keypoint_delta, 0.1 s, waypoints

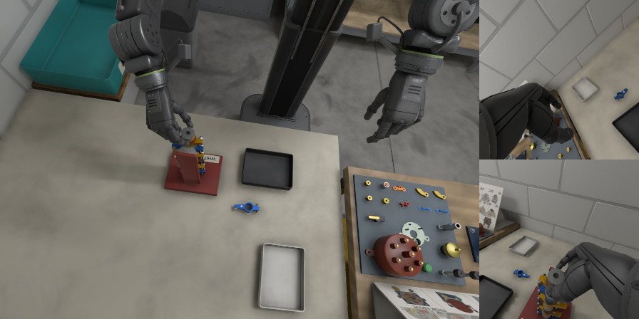R -64 489 267, 50 86 -6, -12 0 -99, 19, tips 12 17 104, 13 62 105, 5 36 63, -8 34 56, -18 33 50. L 297 388 247, 0 100 0, 11 0 99, 26, tips 12 -13 105, 13 -65 105, 5 -37 62, -9 -34 56, -18 -33 50. Base. Camera 748, 10 91 39, 99 -11 0

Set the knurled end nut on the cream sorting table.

R500499501499499492500499503t500505500i500495500m500500500r500500499l500501500 L501500500499500500500500500t500500500i500500500m500500499r500500499l500500500 B500500500
